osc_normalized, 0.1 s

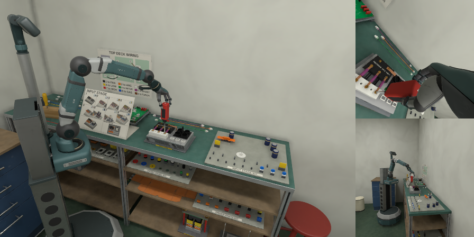R 633 -12 280, 9 -32 -94, 91 41 -5, 37, tips 21 18 124, 24 68 125, 7 71 125. Base. Camera 14 -1179 867, 47 76 -45, 86 -50 4

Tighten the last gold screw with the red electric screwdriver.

[0.000, 0.000, 0.000, 0.000, 0.000, 0.000, 0.53, 0.000, 0.000, 0.000, 0.000, 0.000, 0.000, 0.000, 0.000, 0.000, 0.000, 0.000, 0.000]
